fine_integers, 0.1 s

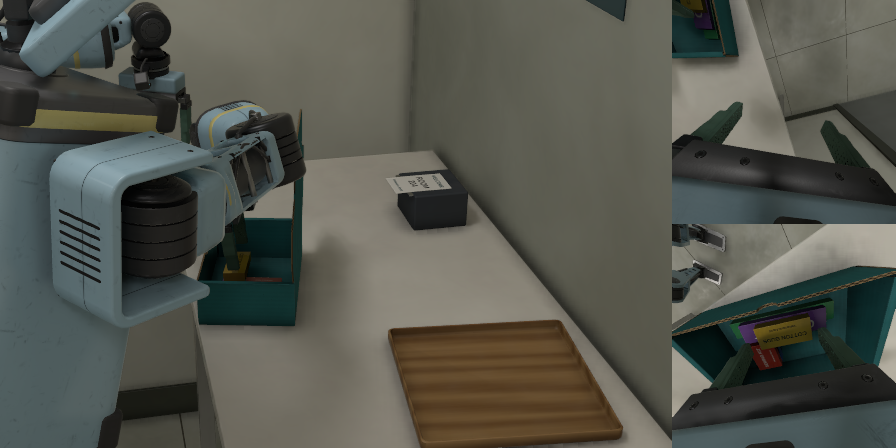R 511 101 77, 8 -12 -99, 80 60 -1, 91. L 560 358 210, -1 1 -100, -42 91 1, 110. Base. Camera -653 -1102 937, 69 58 -44, 65 -76 1
51111,10117,7705,13537,26980,-1058,9114,56026,35786,20981,6706,-30648,-117,11000,0,0,0

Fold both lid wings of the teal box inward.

49388,9764,11491,13537,27005,-1066,9114,56013,35783,20972,6706,-30647,-122,11000,1,16,-1
